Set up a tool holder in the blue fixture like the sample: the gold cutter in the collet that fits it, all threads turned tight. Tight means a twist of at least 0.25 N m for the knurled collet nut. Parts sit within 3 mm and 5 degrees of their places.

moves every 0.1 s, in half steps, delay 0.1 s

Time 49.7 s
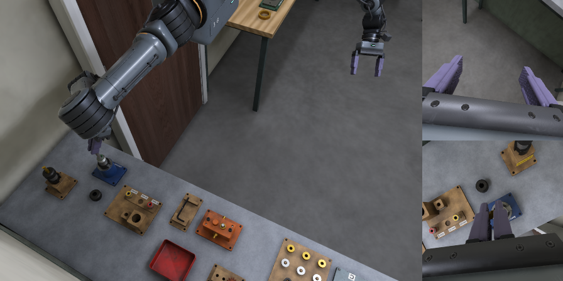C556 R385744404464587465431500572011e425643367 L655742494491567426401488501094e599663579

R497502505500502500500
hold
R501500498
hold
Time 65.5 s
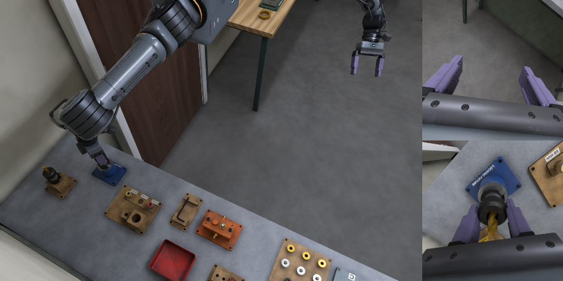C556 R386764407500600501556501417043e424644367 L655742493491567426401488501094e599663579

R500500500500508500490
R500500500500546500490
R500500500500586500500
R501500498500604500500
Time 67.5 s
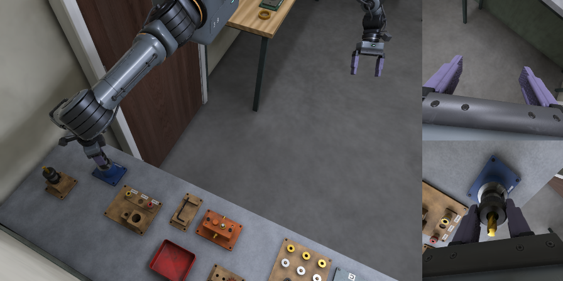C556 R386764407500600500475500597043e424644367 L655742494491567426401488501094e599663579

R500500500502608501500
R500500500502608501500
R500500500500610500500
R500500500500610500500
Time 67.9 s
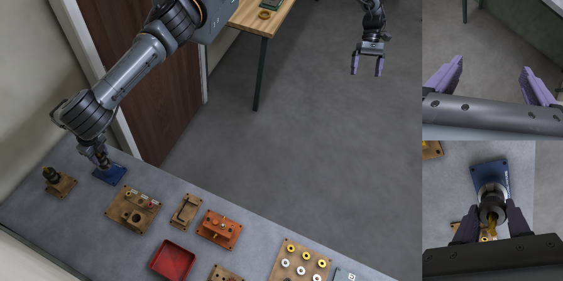C556 R386764407500600500554500584043e424644367 L655742493491567426401488501094e599663579

R500500500500608500500
R500500500500608500500
R500500500500608500500
R500500500501610498500
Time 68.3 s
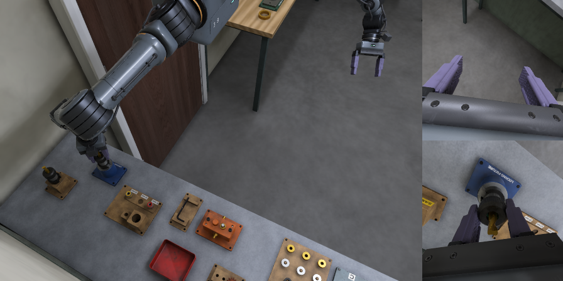C556 R386764407499600500599500516043e424644367 L655742493491567426401488501094e599663579

R500500500500602500500
R500500500500562500500
R500500500498522499500
hold
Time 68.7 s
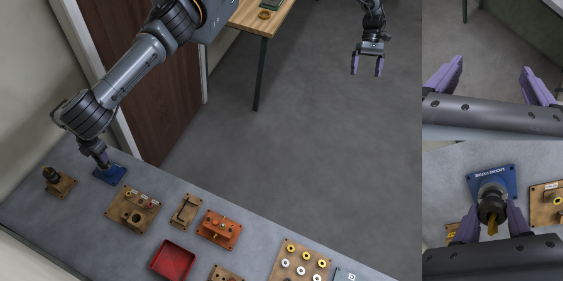C556 R386764407500600501587501450043e424644367 L655742493491567426401488501094e599663579

hold
R500500500500500500510
R500500500500500500509
hold
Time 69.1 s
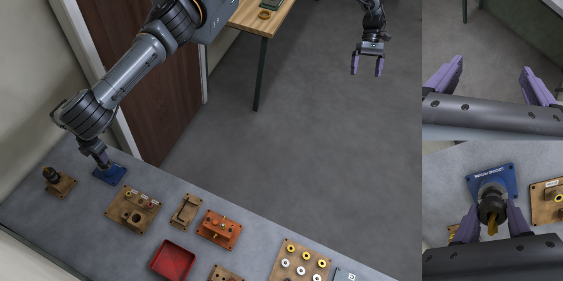C556 R386764407500600500586501448043e424644367 L655742493491567426401488501094e599663579

hold
R500500500
hold
R500500500500474500500
R500500500500430500500
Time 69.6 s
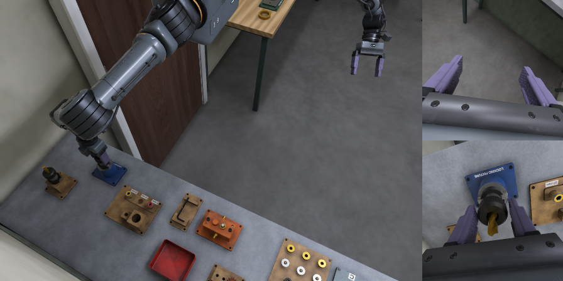C556 R386764407500600500586500448052e424644367 L655742493491567426401488501094e599663579

R500500500501402498500
R500500500501394498500
R500500500500392500500
R500500500500390500500
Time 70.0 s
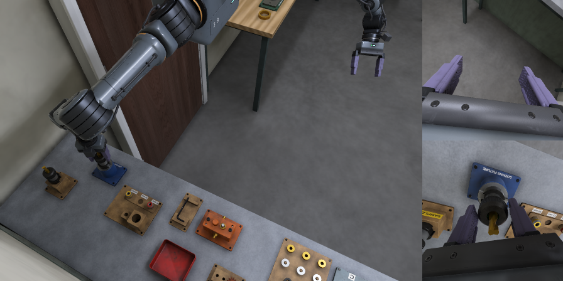C556 R386764407500600501599500512052e424645367 L655742493491567426401488501094e599663579

R501500498500390500500
R501500498500392500500
R500500500500392500500
R499500502500392500500
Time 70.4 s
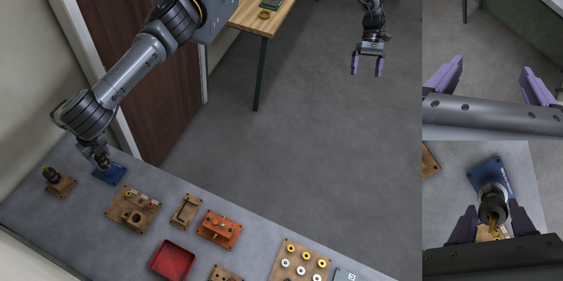C556 R386764407500600501558500582052e424644367 L655742493491567426401488501094e599663579

R500500500500392500500
R500500500501392498500
R500500500501392498500
R500500500498390499500
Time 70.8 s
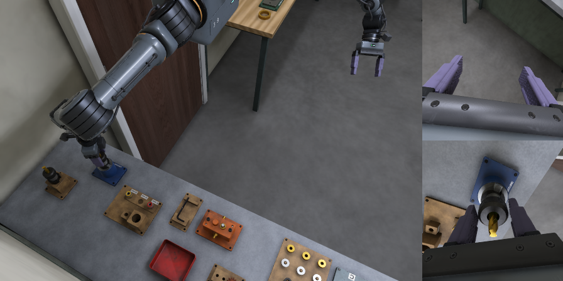C556 R386764407500600501479499598052e424644367 L655742493491567426401488501094e599663579

R500500500498390499500
R500500500500392500500
R500500500500392500500
R500500500500392500500
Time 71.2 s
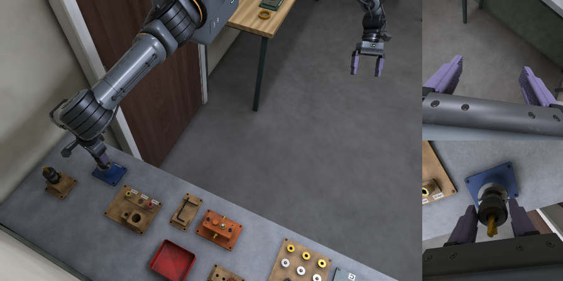C556 R386764407500600500413500549052e424645367 L655742493491567426401488501094e599663579

R500500500500392500500
R500500500500390500500
R500500500500390500500
R500500500500392500500
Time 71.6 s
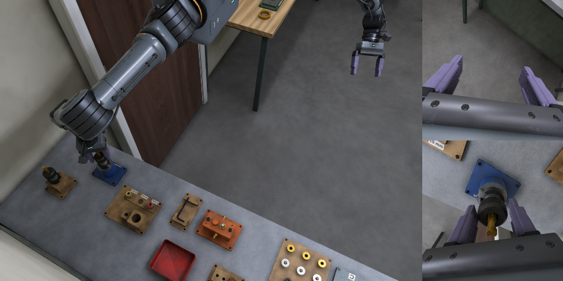C556 R386764407500600500405500469052e424645367 L655742493491567426401488501094e599663579

R500500500501392498500
R500500500501392498500
R500500500498392499500
R500500500498392499500
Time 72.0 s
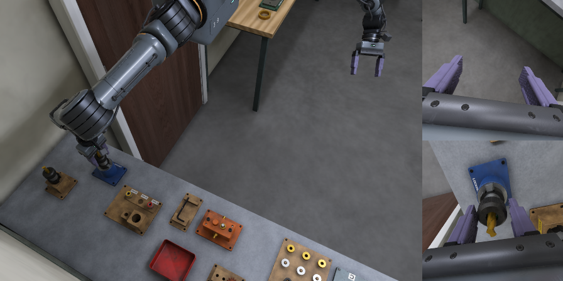C556 R386764407500600501459501409052e424645367 L655742493491567426401488501094e599663579

R500500500500392500500
R500500500500390500500
R500500500500416500500
R500500500500460500500
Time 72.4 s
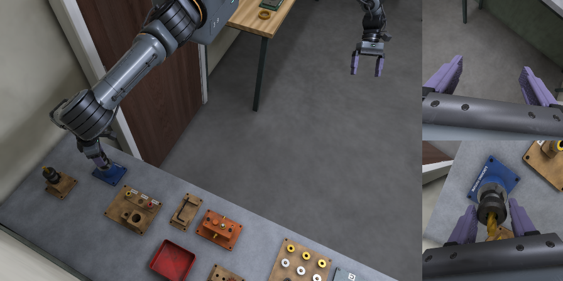C556 R386764407500600500541500409052e424645367 L655742493491567426401488501094e599663579

R500500500
hold
R500500500500502500460
R500500500500502500460
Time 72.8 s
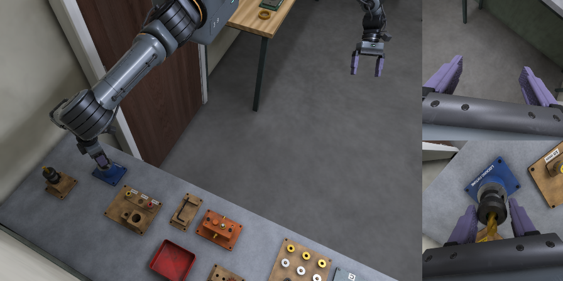C556 R386764407500600500556500417052e424645367 L655742493491567426401488501094e599663579

R500500500500500500460
R500500500500500500460
R500500500500500500490
R500500500500500500490
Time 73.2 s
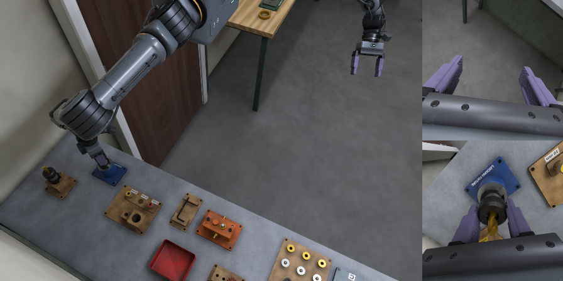C556 R386764407500600500556500417043e424645367 L655742493491567426401488501094e599663579

R500500500500524500490
R500500500502570501500
R500500500502600501500
R500500500500606500500
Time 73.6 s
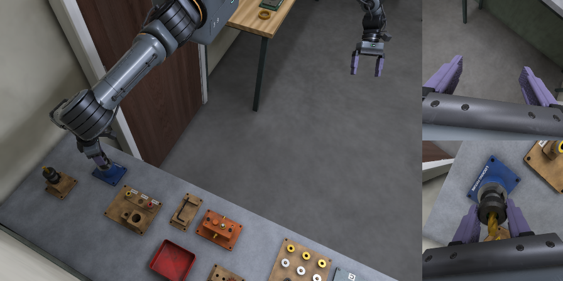C556 R386764407500600500524500403043e424645367 L655742493491567426401488501094e599663579

R500500500500608500500
R500500500500610500500
R500500500500610500500
R500500500500608500500
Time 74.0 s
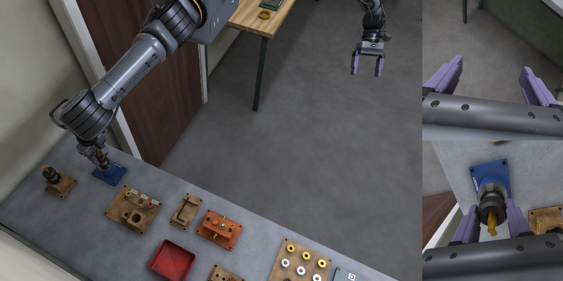C556 R386764408500600500444500417043e424645367 L655742493491567426401488501094e599663579

R501500498500608500500
R501500498500608500500
R499500497500610500500
R499500497500610500500
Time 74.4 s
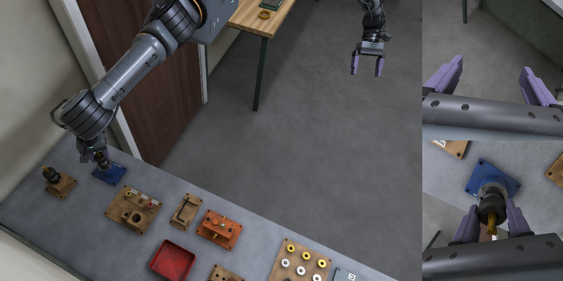C556 R386764408500600500401500485043e424645367 L655742494491567426401488501094e599663579

R498500499500608500500
R498500499500608500500
R498500499500610500500
R498500499500610500500
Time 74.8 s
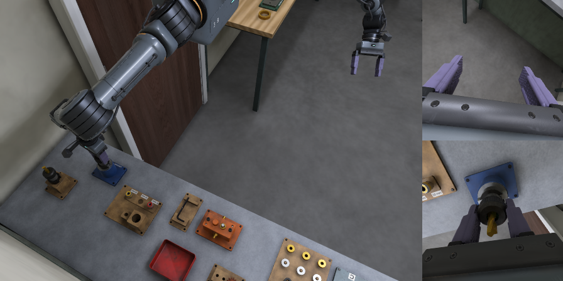C556 R386764408500600500423500564043e424645367 L655742494491567426401488501094e599663579

R498500499500608500500
R498500499500608500500
R498500499500610500500
R498500499500608500500
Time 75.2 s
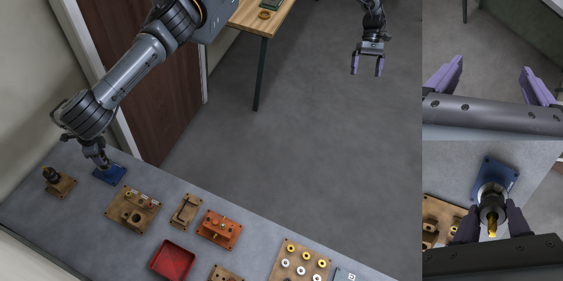C556 R386764408500600500495500600043e424645367 L655742494491567426401488501094e599663579

R498500499502608501500
R498500499502610501500
R497500501499610502500
R497500501499608502500
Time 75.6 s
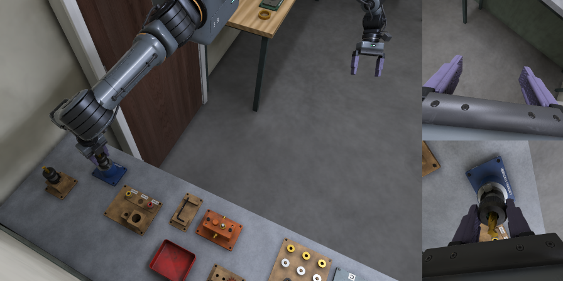C556 R386764407500600500571500570043e424645367 L655742493491567426401488501094e599663579

R497500501500608500500
R499500502500608500500
R500500500500610500500
R500500500500610500500
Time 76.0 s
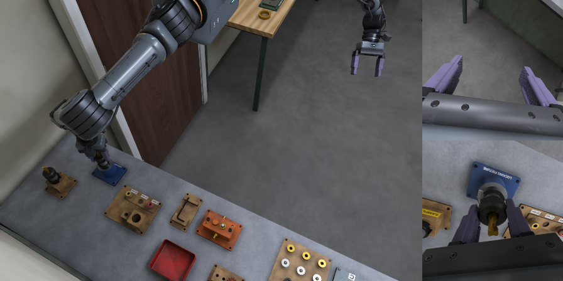C556 R386764407500600500600500495043e424645368 L655742493491567426401488501094e599663579

R500500500500584500500
R500500500500540500500
hold
hold
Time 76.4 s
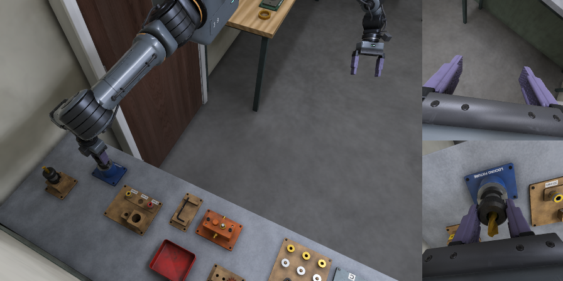C556 R386764407500600500586500448043e424645368 L655742493491567426401488501094e599663579

R500500500500500500510
R500500500500500500509
hold
hold
hold
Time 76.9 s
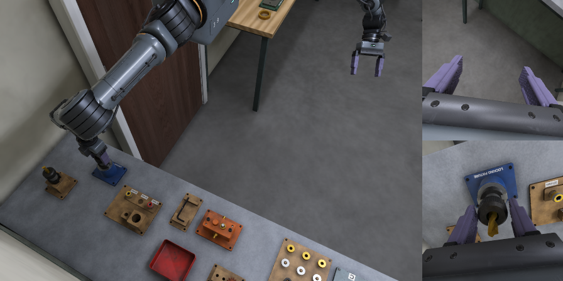C556 R386764407500600500585500448053e424645368 L655742493491567426401488501094e599663579

hold
R500500500500492500500
R500500500500456500500
R500500500500418500500
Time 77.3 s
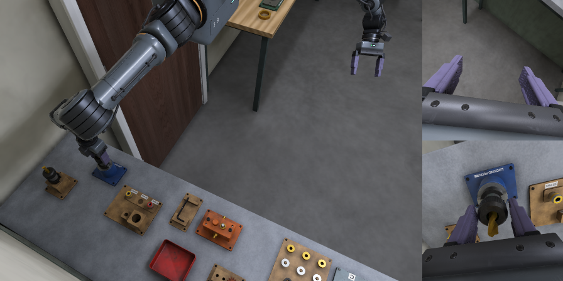C556 R386764407500600500589500454052e424645368 L655742493491567426401488501094e599663579

R500500500500402500500
R500500500500398500500
R500500500500396500500
R500500500500398500500
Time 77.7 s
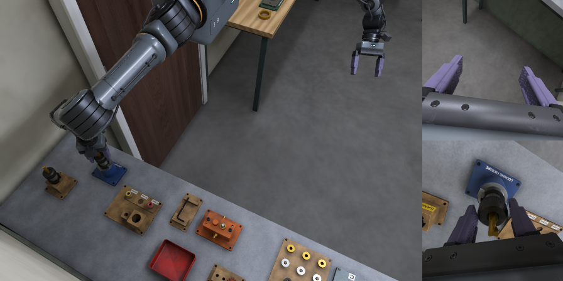C556 R386764407500600500596500527052e424645368 L655742493491567426401488501094e599663579

R500500500500398500500
R500500500500398500500
R500500500500398500500
R500500500500398500500
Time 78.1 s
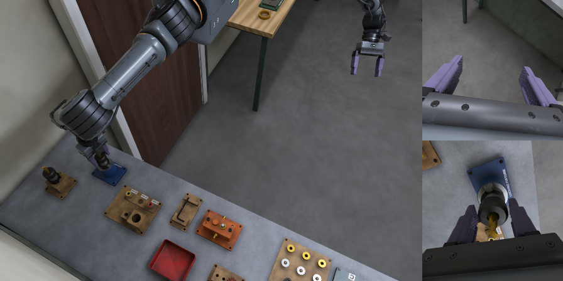C556 R386764407500600500549500587052e424645367 L655742493491567426401488501094e599663579

R500500500500398500500
R500500500500398500500
R500500500500398500500
R500500500500398500500
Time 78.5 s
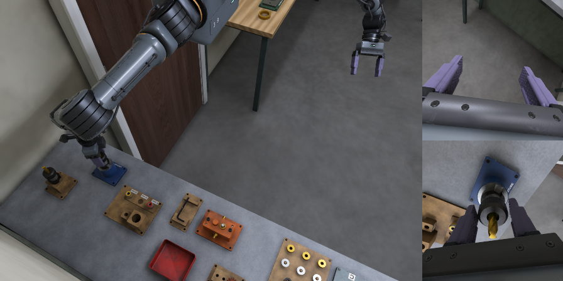C556 R386764407500600501473499596052e424645367 L655742493491567426401488501094e599663579

R500500500500398500500
R500500500500398500500
R500500500501398498500
R500498500501398498500
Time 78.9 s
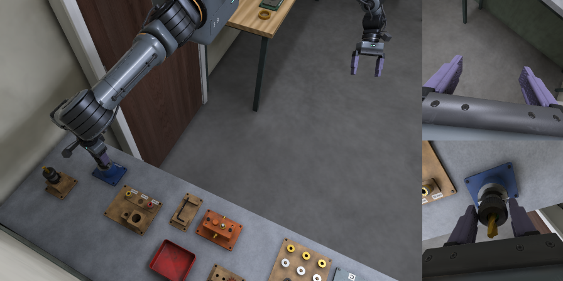C556 R386765407500600500413499549052e424645367 L655742493491567426401488501094e599663579

R500498500498398499500
R500500500498398499500
R499502502500398500500
R500500500500398500500
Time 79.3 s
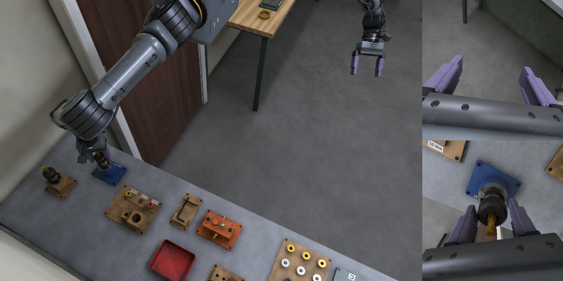C556 R386764407500600500404500473052e424645367 L655742493491567426401488501094e599663579

R500500500500398500500
R500500500500398500500
R500500500500398500500
R500500500500398500500
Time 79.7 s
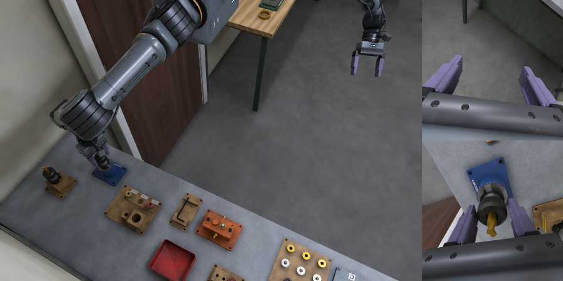C556 R386764408500600500451500413052e424645367 L655742493491567426401488501094e599663579

R500500500500398500500
R500500500501404498500
R500500500501442498500
R500500500500480500500
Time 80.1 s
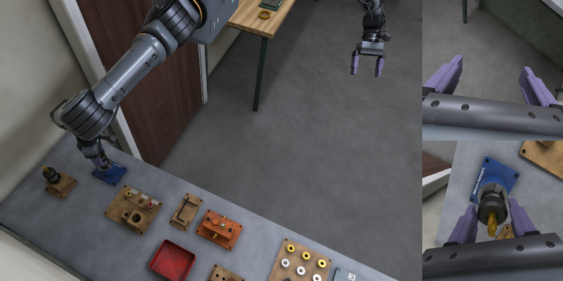C556 R386764407500600500521500402052e424645367 L655742493491567426401488501094e599663579

hold
R500500500500500500460
R500500500500500500460
R500500500500500500460
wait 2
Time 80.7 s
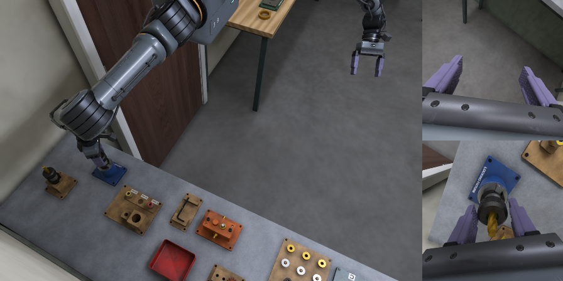C556 R386764407500600500525500403052e424645367 L655742493491567426401488501094e599663579

R500500500500502500460
R500500500500508500490
R500500500500546500490
R500500500500588500490
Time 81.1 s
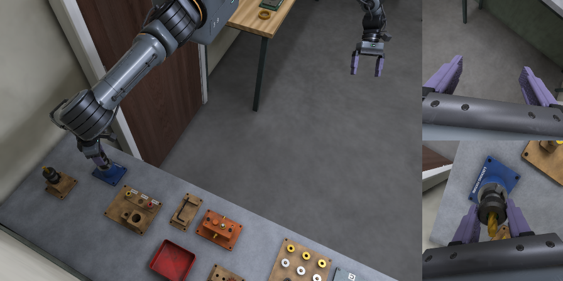C556 R386764408500600500522500402043e424645367 L655742493491567426401488501094e599663579

R500500500500606500500
R500500500500608500500
R500500500500608500500
R500500500500608500500
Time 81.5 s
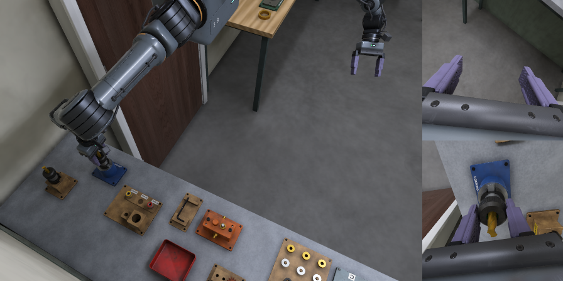C556 R386764408500600500450500413043e424645368 L655742493491567426401488501094e599663579

R501500498502610501500
R499500497502610501500
R498500499500608500500
R498500499499608502500
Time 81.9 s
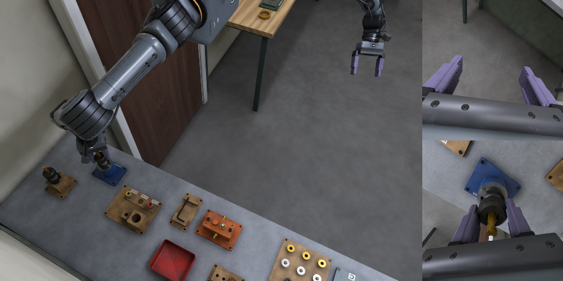C556 R386764408500600501402500479043e424645367 L655742493491567426401488501094e599663579

R498500499502610501500
R498500499500608500500
R498500499499608502500
R498500499502610501500
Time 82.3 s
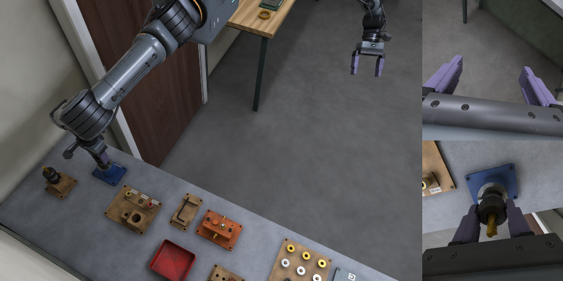C556 R386765408501600500419500558043e424645368 L655742494491567426401488501094e599663579

R498500499502610501500
R498500499500608500500
R498500499500608500500
R498500499502610501500
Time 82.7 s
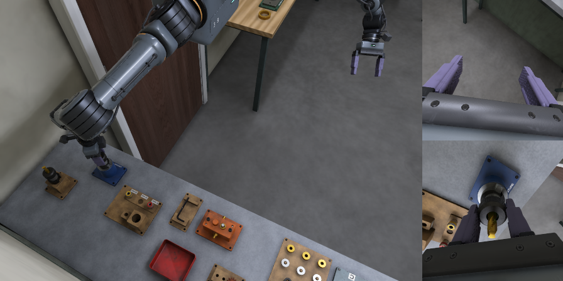C556 R386765407500600500489500599043e424645368 L655742494491567426401488501094e599663579

R500500500502610501500
R500500500500608500500
R500500500500610500500
R500500500500610500500
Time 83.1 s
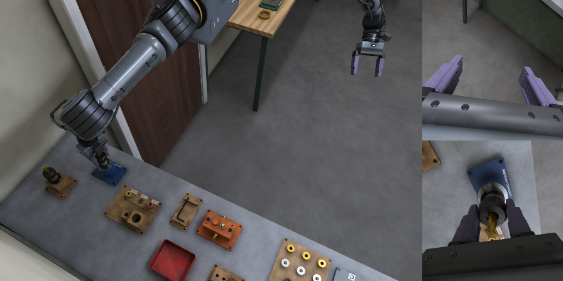C556 R386765407500600500566500575043e424645368 L655742493491567426401488501094e599663579

R500500500500608500500
R500500500500608500500
R500500500500610500500
R500500500500602500500
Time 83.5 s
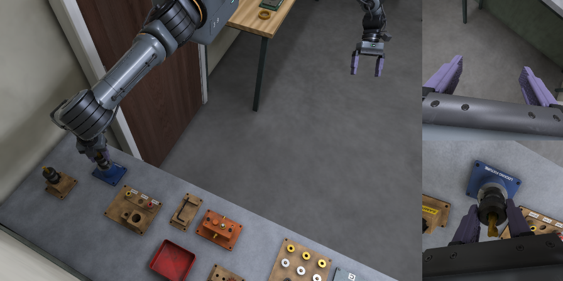C556 R386765407500600500600500501043e424645367 L655742493491567426401488501094e599663579

R500500500500562500500
R500500500500522500500
hold
hold
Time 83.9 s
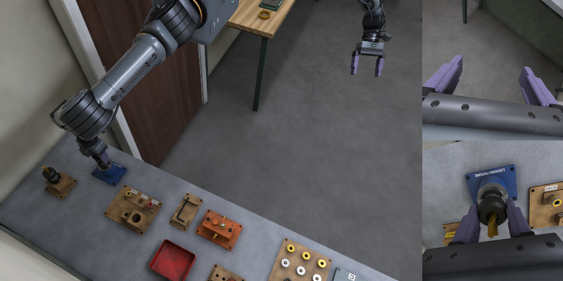C556 R386765407500600500589500454043e424645367 L655742493491567426401488501094e599663579

R500500500500500500510
R500500500500500500509
hold
hold
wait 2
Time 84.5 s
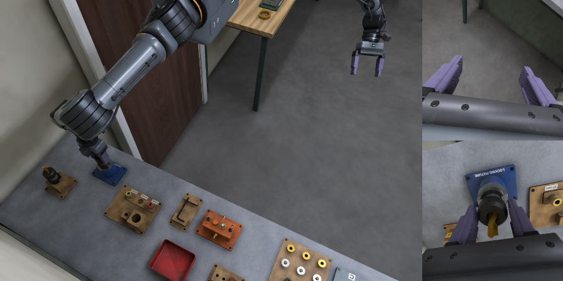C556 R386765407500600500589500454052e424645368 L655742493491567426401488501094e599663579

R500500500500492500500
R500500500500454500500
R500500500500416500500
R500500500500400500500
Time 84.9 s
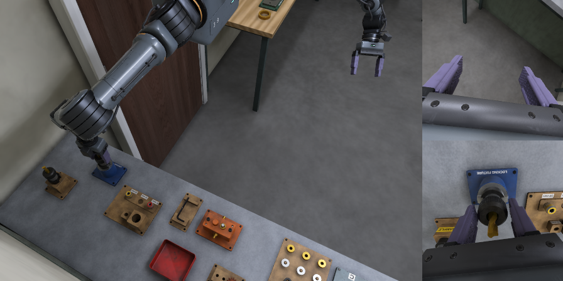C556 R386765407500600500597500477052e424645367 L655742493491567426401488501094e599663579

R500500500501396498500
R500500500501394498500
R500500500500394500500
R500500500500396500500
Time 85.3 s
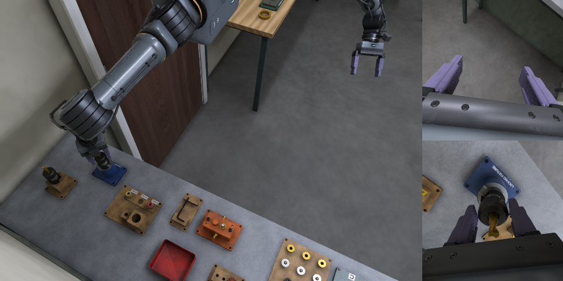C556 R386765407500600501585500553052e424645368 L655742493491567426401488501094e599663579

R500500500500396500500
R500500500498396499500
R500500500498396499500
R500500500500396500500
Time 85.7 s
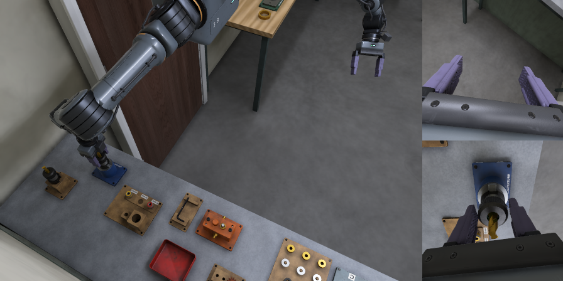C556 R386765408500600500521500598052e424645368 L655742493491567426401488501094e599663579

R500500500500396500500
R500500500500394500500
R500500500500394500500
R500500500500396500500
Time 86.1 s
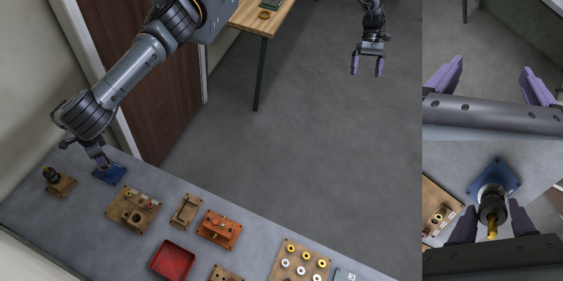C556 R386765407500600500444500583052e424645368 L655742493491567426401488501094e599663579

R500500500500396500500
R500500500500396500500
R500500500500396500500
R500500500500396500500
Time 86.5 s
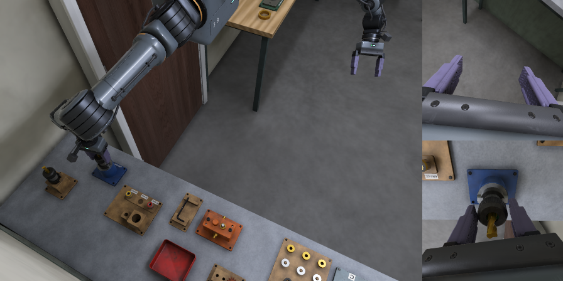C556 R386765407500600500401500517052e424645367 L655742493491567426401488501094e599663579

R500500500500396500500
R500500500501396498500
R500500500501394498500
R500500500498394499500
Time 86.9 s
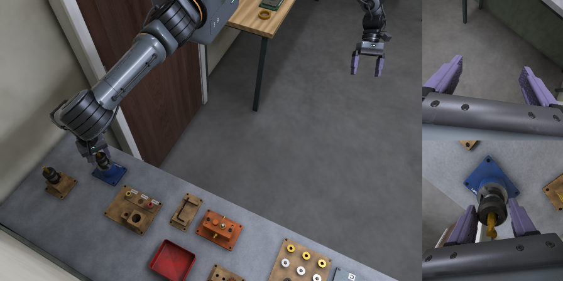C556 R386765407500600501419500441052e424645367 L655742493491567426401488501094e599663579

R500500500498402499500
R500500500500440500500
hold
hold
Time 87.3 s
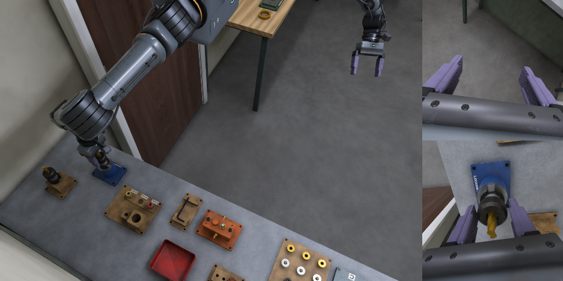C556 R386765407500600500464500407052e424645368 L655742493491567426401488501094e599663579

R500500500500500500460
R500500500500500500460
R500500500500500500460
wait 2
R500500500500500500490
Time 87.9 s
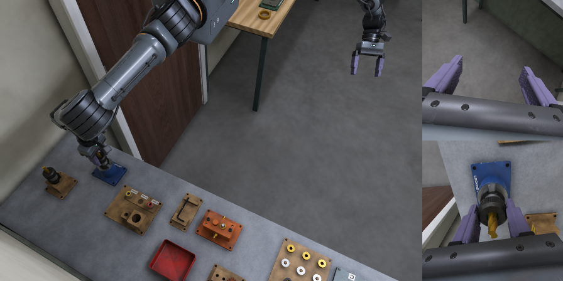C556 R386765408500600500464500407043e424645368 L655742494491567426401488501094e599663579

R500500500500508500490
R500500500500546500490
R500500500500584500500
R500500500500602500500
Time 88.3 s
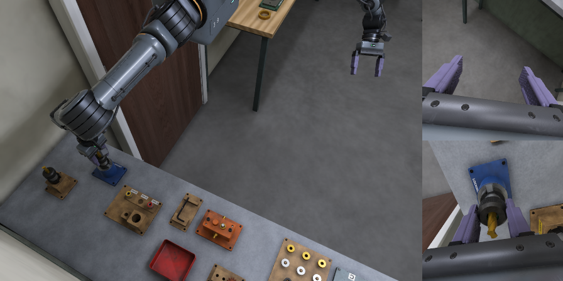C556 R386765408500600500443500418043e424645368 L655742493491567426401488501094e599663579

R500500500500604500500
R500500500500604500500
R500500500500606500500
R500500500500606500500
